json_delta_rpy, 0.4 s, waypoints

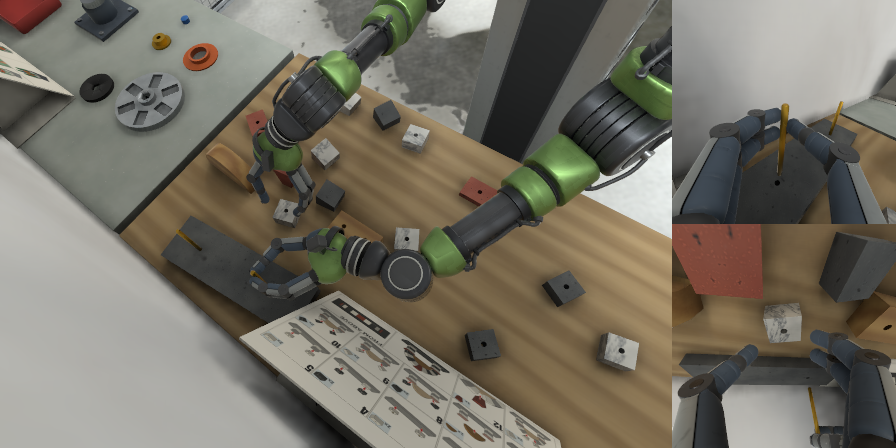R 507 -206 63, 38 15 -91, -38 92 0, 57, tips 0 -38 146, 12 37 147, -12 36 147. L 641 -98 134, 82 -57 -8, -57 -82 0, 4, tips 0 11 146, 12 -11 147, -12 -10 147. Base. Camera 649 176 739, -23 -36 -91, -66 74 -13

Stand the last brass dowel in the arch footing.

{"right": {"position": {"x": 0.1, "y": 0.5, "z": -0.8}, "rotation": {"roll": 0.2, "pitch": 0.3, "yaw": -0.1}, "grip": 0.46, "thumb": {"thumb_x": 0.0, "thumb_y": -0.2, "thumb_z": 0.0}, "index": {"index_x": 0.0, "index_y": 0.3, "index_z": 0.0}, "middle": {"middle_x": 0.0, "middle_y": 0.3, "middle_z": 0.0}}, "left": {"position": {"x": -0.5, "y": -0.2, "z": -6.0}, "rotation": {"roll": 0.7, "pitch": 0.0, "yaw": 0.0}, "grip": 0.00, "thumb": {"thumb_x": 0.0, "thumb_y": -4.6, "thumb_z": -1.8}, "index": {"index_x": 0.0, "index_y": 3.7, "index_z": -1.4}, "middle": {"middle_x": 0.0, "middle_y": 3.9, "middle_z": -1.1}}, "base": {"forward": -0.2, "left": 0.0, "turn_left": 0.0}}
